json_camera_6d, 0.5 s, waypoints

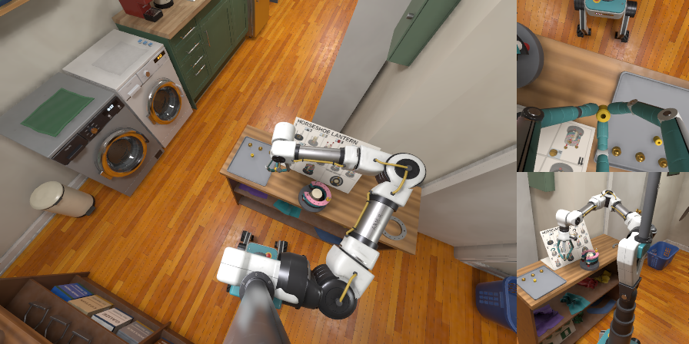R 91 -14 945, 0 41 91, -79 -56 25, 14, tips 0 -13 199, 12 7 199, -12 6 199. Base. Camera 1013, 0 -42 -91
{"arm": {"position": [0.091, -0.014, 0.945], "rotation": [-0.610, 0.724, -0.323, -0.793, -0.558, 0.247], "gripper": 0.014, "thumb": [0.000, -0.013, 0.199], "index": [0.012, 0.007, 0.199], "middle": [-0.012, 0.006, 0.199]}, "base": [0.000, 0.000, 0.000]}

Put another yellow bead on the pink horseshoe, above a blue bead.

{"arm": {"position": [0.240, 0.085, 0.886], "rotation": [-0.610, 0.721, -0.328, -0.792, -0.553, 0.258], "gripper": 0.000, "thumb": [0.000, -0.007, 0.197], "index": [0.004, 0.003, 0.197], "middle": [-0.004, 0.002, 0.197]}, "base": [0.000, 0.000, 0.000]}
